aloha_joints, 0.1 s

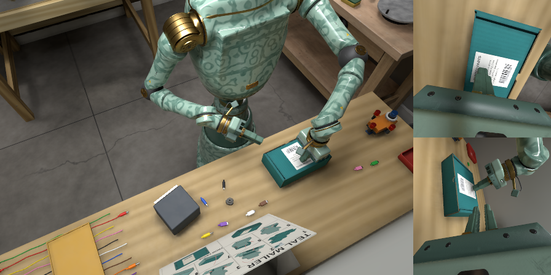R joints -18 25 -11 133 57 -37 -96, 385 -126 145, 75 63 -22, 30 -2 95, 12. L joints 77 8 -88 69 107 -96 -1, 502 0 86, -1 -8 -100, -100 3 1, 0. Torso joints 419. Base. Camera 791 -535 1027, -48 24 -84, 47 88 -2
[1.345, 0.140, -1.528, 1.210, 1.861, -1.683, -0.017, 0.00, -0.307, 0.438, -0.187, 2.323, 0.993, -0.641, -1.683, 0.11, 0.419, 0.000, 0.000, 0.000]

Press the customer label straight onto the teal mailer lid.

[1.343, 0.181, -1.548, 1.330, 1.854, -1.682, 0.063, 0.00, -0.307, 0.436, -0.189, 2.317, 0.993, -0.633, -1.690, 0.11, 0.419, 0.000, 0.000, 0.000]
